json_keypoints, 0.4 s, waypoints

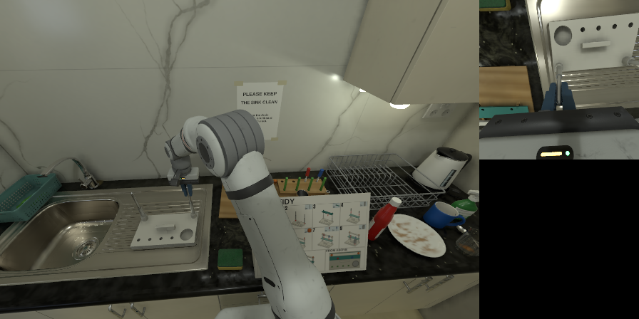R 550 315 1060, 0 1 -100, 1 100 1, 9. Base. Camera 10 143 1634, 79 -6 -61, -8 -100 0
{"arm": {"points": [549.8, 314.1, 1180.4, 549.9, 300.4, 1060.3, 550.3, 329.3, 1060.5]}, "base": [0.0, 0.0, 0.000]}

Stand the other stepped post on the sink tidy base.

{"arm": {"points": [549.4, 314.3, 1158.7, 550.0, 305.2, 1038.7, 550.2, 325.2, 1038.8]}, "base": [0.1, 0.0, 0.000]}
